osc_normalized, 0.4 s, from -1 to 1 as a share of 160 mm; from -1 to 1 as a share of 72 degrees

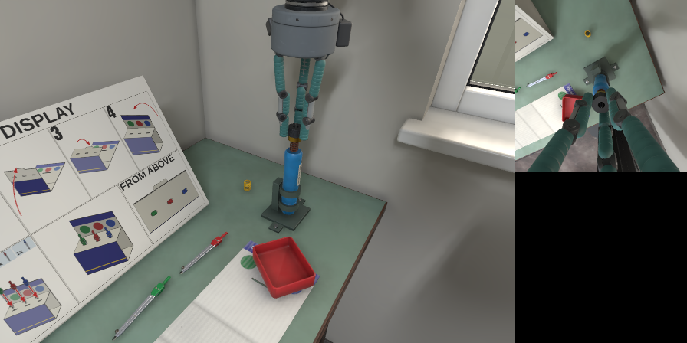R 554 -225 989, 0 -1 -100, 25 -97 1, 27. Base. Camera 323 268 1258, 44 -70 -56, -84 -54 2

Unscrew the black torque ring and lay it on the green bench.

[0.000, 0.000, 0.000, 0.005, 0.005, 0.663, 0.72, 0.000, 0.000, 0.000]
